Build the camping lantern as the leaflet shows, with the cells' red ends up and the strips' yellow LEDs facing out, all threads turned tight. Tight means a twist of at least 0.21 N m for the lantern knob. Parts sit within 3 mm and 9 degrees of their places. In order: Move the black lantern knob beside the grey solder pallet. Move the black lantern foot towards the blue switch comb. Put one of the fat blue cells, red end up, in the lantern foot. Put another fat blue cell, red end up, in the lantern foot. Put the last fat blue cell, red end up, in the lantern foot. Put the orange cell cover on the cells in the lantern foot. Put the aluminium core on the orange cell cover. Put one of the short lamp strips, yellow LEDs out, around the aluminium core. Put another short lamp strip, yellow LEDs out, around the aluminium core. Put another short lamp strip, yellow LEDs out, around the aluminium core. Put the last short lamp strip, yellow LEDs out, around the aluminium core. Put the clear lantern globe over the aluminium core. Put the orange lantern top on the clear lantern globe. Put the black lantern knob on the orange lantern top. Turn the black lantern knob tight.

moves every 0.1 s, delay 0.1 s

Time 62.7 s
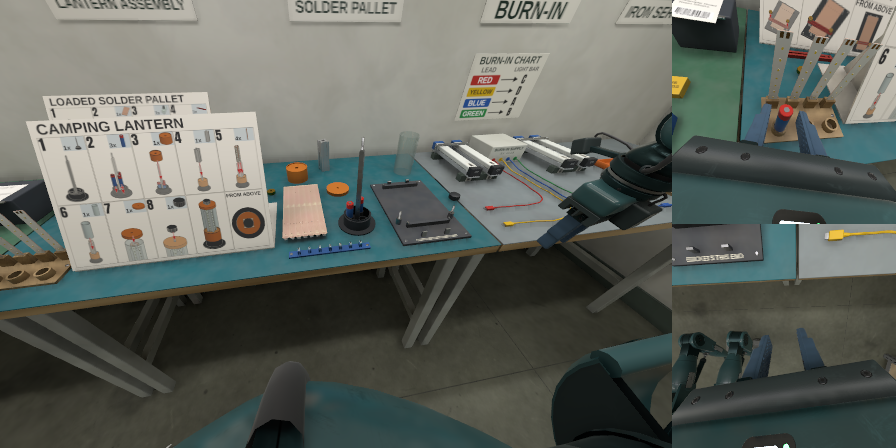C540 R601569323494598517594500534036e634545251 L329579319508550586600500491036e367540211

L500500500500500500477
hold
hold
hold
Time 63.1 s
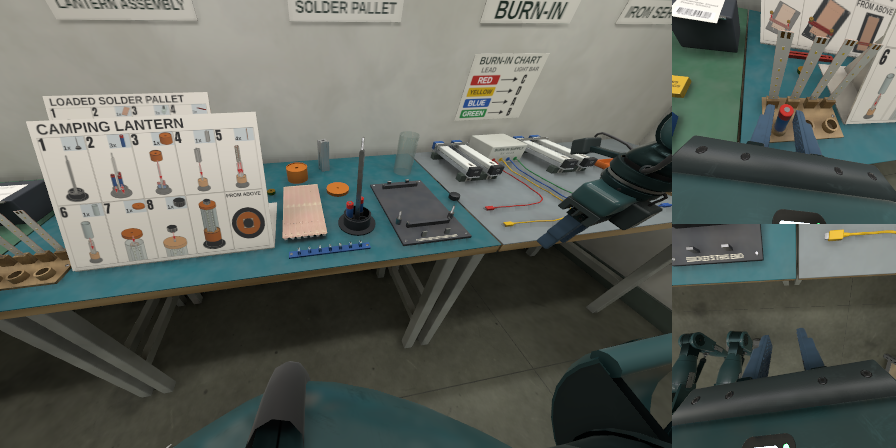C540 R601569323494598517594500534036e634545251 L328579319508550586600500491023e368540211

hold
hold
L500498500500500500495
L500489500
L500478500
